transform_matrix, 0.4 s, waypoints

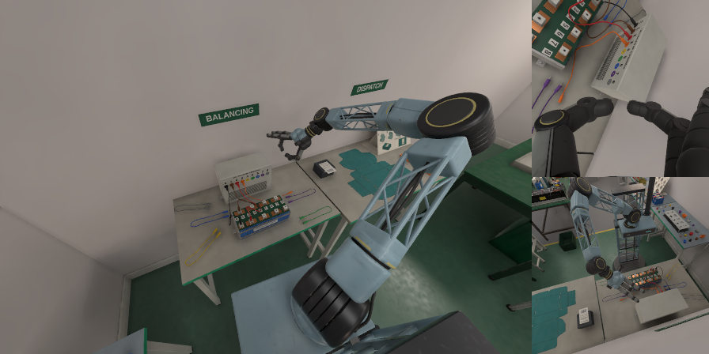R 734 -178 353, 30 57 -76, 69 42 59, 19, tips 0 -22 158, 30 125 157, 0 20 160, -30 124 157. Camera 17 176 955, 67 -23 -71, -33 -94 0
matrix: -0.656 0.694 0.298 0.734 0.704 0.420 0.572 -0.178 0.271 0.585 -0.764 0.353; gripper: 0.019; thumb: 0.000 -0.022 0.158; index: 0.030 0.125 0.157; middle: 0.000 0.020 0.160; ring: -0.030 0.124 0.157

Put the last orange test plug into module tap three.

matrix: -0.401 0.887 0.230 0.718 0.913 0.367 0.177 -0.217 0.072 0.281 -0.957 0.287; index: 0.030 0.124 0.158
